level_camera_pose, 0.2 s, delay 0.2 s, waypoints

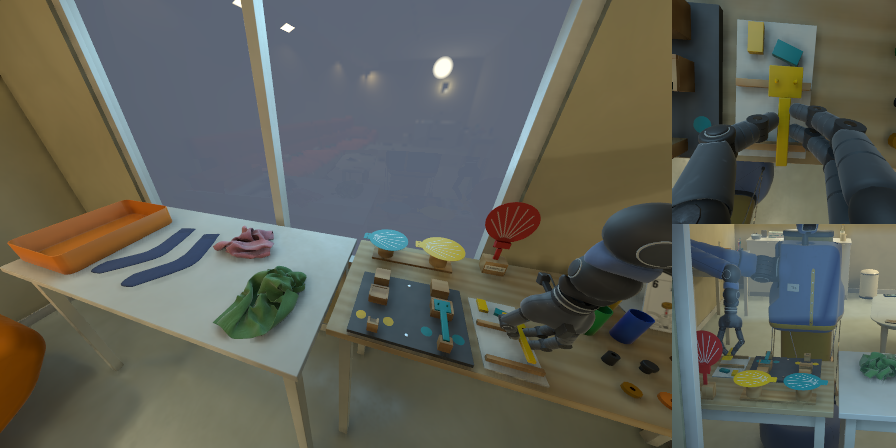R 459 516 341, 8 97 25, 95 0 -31, 11, tips 0 -18 176, 15 16 178, -15 16 178. Camera 579, 0 50 87, 100 1 0
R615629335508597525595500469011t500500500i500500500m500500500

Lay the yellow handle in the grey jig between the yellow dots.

R594622342508597524595499469000t500510496i500492497m500493498
